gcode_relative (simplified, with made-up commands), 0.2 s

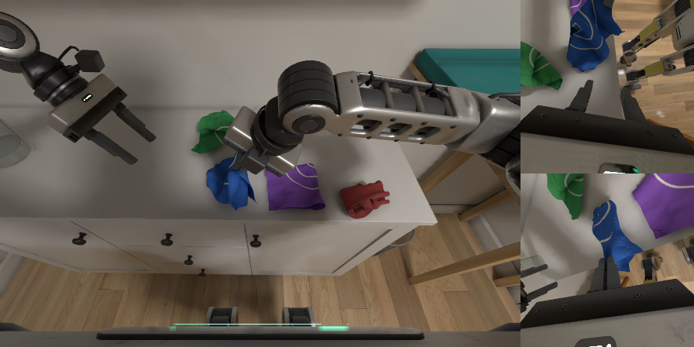R 368 36 958, 24 42 -87, -28 -83 -48, 3. L 397 235 978, -16 -55 -82, -96 29 -1, 50. Base. Head 0 54. Camera 113 0 1285, 58 0 -81, 0 -100 0

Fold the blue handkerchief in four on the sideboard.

T1 G91 G1 X7.5 Y4.1 Z10.4 A-0.9 B3.2 C-2.9 S0.0
T2 G91 G1 X-7.0 Y2.3 Z-1.8 A-2.3 B-0.2 C6.1 S50.4
